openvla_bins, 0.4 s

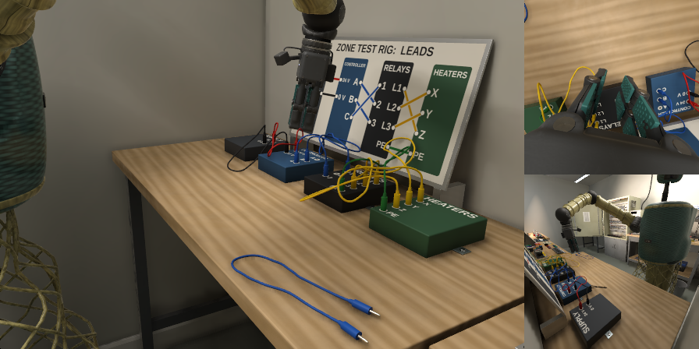R 87 -121 997, -17 94 31, 1 -31 95, 28. Base. Camera 1230, 0 -95 -30

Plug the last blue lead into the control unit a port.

132 156 75 123 42 127 63 128 128 128
